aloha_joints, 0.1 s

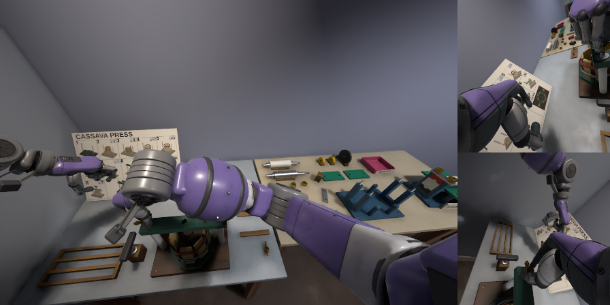R joints 67 7 -61 114 33 -92 30, 386 133 222, 0 -1 -100, 66 75 0, 5, tips 16 31 125, 16 59 126, 6 44 69, -10 41 60. L joints 94 58 -82 76 112 -58 -52, 551 280 202, 0 0 -100, -50 87 0, 21, tips 17 -22 106, 17 -72 108, 6 -44 74, -10 -40 66. Torso joints 485. Base. Camera 138 -25 606, 73 -22 -65, -29 -96 0
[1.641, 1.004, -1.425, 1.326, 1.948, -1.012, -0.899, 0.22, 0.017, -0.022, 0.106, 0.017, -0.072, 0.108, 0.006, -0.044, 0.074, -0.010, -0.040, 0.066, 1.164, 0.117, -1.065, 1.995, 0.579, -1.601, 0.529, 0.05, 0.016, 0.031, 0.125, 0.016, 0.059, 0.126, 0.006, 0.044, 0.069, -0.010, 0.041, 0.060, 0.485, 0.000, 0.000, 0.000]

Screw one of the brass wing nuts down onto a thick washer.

[1.641, 1.004, -1.425, 1.326, 1.948, -1.012, -0.899, 0.22, 0.017, -0.022, 0.106, 0.017, -0.072, 0.107, 0.006, -0.044, 0.074, -0.010, -0.040, 0.065, 1.161, 0.117, -1.068, 1.989, 0.575, -1.593, 0.526, 0.00, 0.017, 0.037, 0.123, 0.016, 0.053, 0.124, 0.006, 0.044, 0.069, -0.010, 0.041, 0.061, 0.485, 0.000, 0.000, 0.000]
